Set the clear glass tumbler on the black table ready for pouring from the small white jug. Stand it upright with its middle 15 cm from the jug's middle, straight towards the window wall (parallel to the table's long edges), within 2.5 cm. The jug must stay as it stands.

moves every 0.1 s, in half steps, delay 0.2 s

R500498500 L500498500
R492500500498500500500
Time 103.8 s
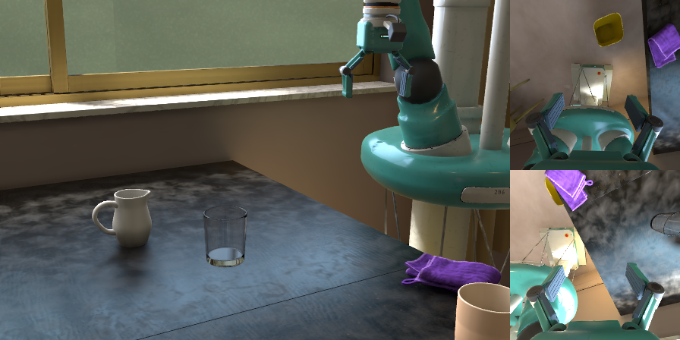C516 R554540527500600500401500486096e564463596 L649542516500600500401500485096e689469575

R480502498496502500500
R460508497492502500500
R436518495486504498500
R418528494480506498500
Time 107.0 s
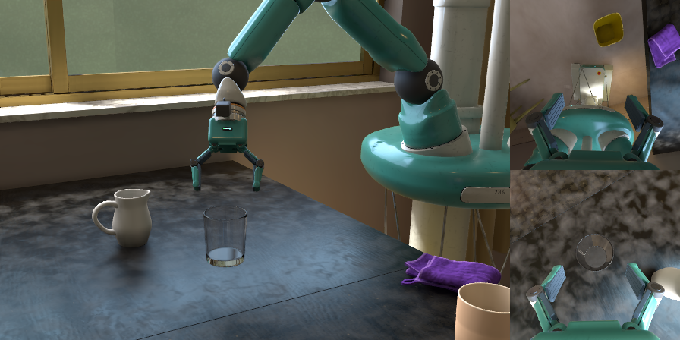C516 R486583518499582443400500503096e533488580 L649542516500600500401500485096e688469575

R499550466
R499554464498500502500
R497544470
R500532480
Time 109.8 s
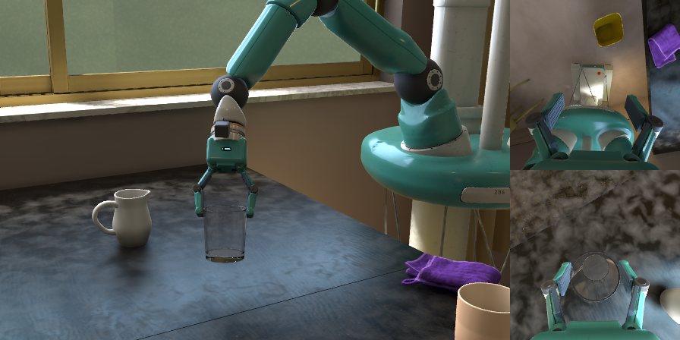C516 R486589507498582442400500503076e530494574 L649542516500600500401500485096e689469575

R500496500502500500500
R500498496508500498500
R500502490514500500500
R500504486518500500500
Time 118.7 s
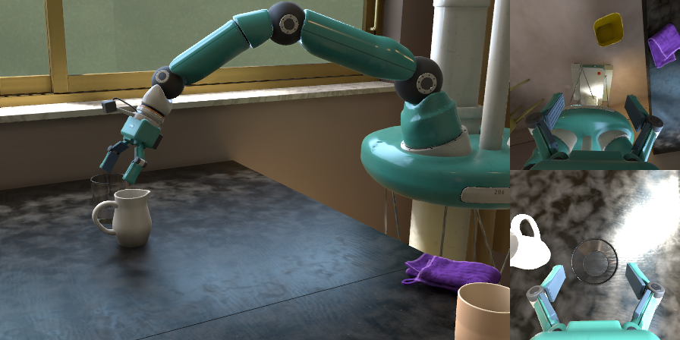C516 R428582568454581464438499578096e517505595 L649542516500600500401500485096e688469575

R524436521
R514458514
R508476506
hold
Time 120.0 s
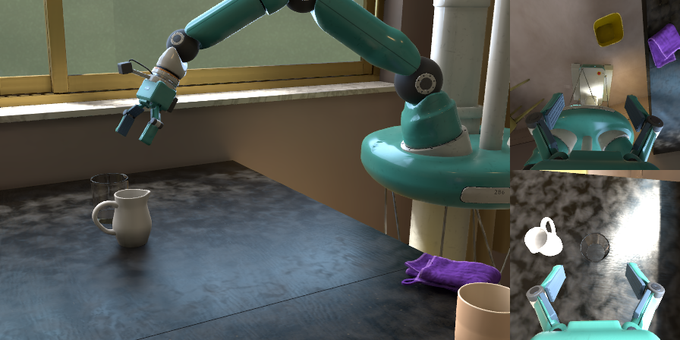C516 R433570572455582464438500578096e525493597 L649542516500600500401500485096e689469575

done
